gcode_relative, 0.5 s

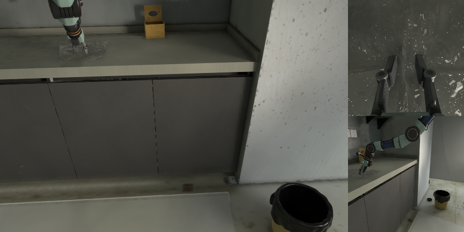R 612 182 855, 51 6 -86, 11 -99 0, 32. Base. Camera -703 -246 1269, 84 -4 -54, -5 -100 -1

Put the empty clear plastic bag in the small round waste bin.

G91 G1 X-0.2 Y-0.4 Z-0.4 A0.0 B0.1 C0.0 S12.2
